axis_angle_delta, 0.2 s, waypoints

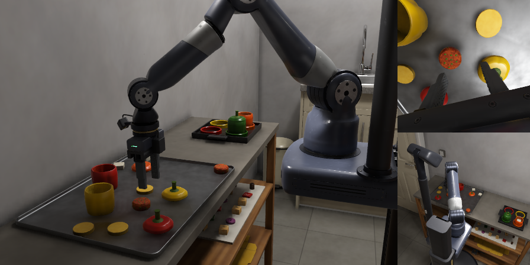R 475 303 77, -1 0 -100, 2 -100 0, 58. Base. Camera -5 1082 461, 38 -88 -28, -92 -39 -3

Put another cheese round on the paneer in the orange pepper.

position: 0.2 5.2 -1.0; rotation: 0.49 -0.67 -0.56 0.7
base: 0.0 0.0 0.0
